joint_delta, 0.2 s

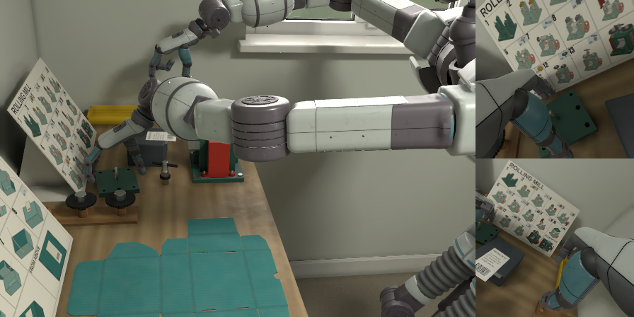R joints 134 58 -118 88 88 -36 19, 876 -379 205, 13 4 -99, 96 26 14, 48, tips 21 11 153, 21 104 154, 8 54 93. L joints 108 8 -98 60 50 -74 88, 944 -48 38, 1 1 -100, -90 -43 -1, 119, tips 22 12 152, 33 -129 154, 9 -129 155. Torso joints 463. Base. Camera 503 1159 758, 8 -88 -47, -99 -11 5

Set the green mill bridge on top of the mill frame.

R500500500500500500500499t500500500m500500500 L493496500491496505499499t500500500i500500500m500500500 B500500500
